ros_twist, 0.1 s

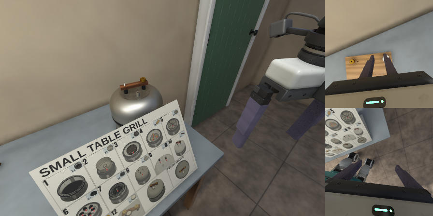R 369 -201 313, 0 0 -100, 26 -97 0, 128. L 328 762 119, 32 18 -93, 49 -87 0, 34. Base. Camera 155 9 550, 77 8 -63, 10 -99 0

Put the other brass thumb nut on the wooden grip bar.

right_twist: {linear: {x: 0.000, y: 0.000, z: 0.000}, angular: {x: 0.00, y: 0.00, z: 0.00}}
right_gripper: {position: 0.128}
left_twist: {linear: {x: -0.134, y: 0.241, z: -0.079}, angular: {x: 0.16, y: -0.21, z: 1.38}}
left_gripper: {position: 0.034}
cmd_vel: {linear: {x: 0.000, y: 0.000}, angular: {z: 0.00}}
